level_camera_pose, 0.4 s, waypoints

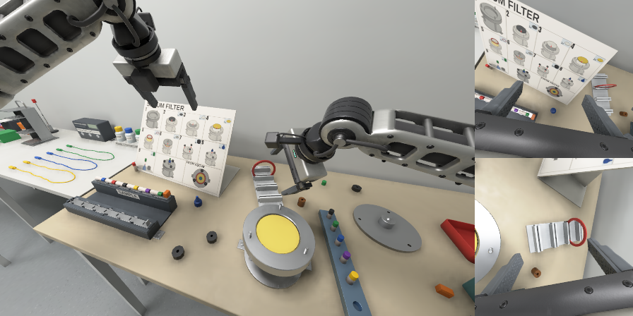R 117 252 344, -23 82 53, -17 -57 81, 105. L -161 90 409, 6 82 57, 99 2 -14, 97. Base. Head 19 32. Camera 405, 0 52 85, 100 0 0
R529563336477582553483443581105 L460523352506582557599502486097 B500500500 E500500

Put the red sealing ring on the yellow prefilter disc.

R528568349486582555559463571105
